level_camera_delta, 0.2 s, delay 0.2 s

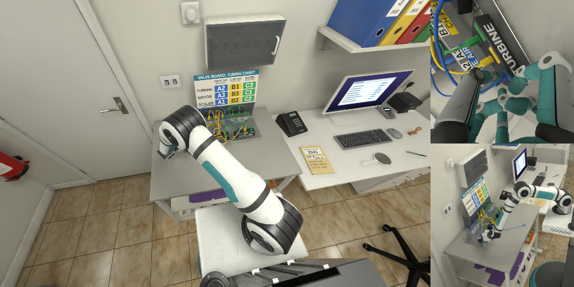R -207 830 631, 16 64 75, -97 22 2, 27, tips 0 -17 145, 26 -8 108, 16 21 108, -12 17 147, 20 7 93. Base. Camera 1731, 0 81 59, 100 0 0

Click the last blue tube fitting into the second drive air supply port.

R519479451486473500500t500500500i500500500m500500500r500501500l499500501 B500500500
